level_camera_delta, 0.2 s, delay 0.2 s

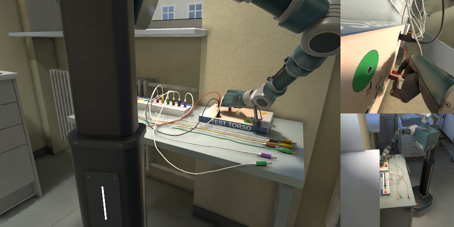R 280 285 948, 16 45 88, -98 -4 20, 10, tips 17 29 106, 18 65 108, 7 44 74, -10 41 65, -22 39 60. Base. Camera 338, 0 32 95, 100 -1 0

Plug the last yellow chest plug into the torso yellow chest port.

R499468445476485491501t500500500i500500500m500500500r500499501l500500500 B500500500
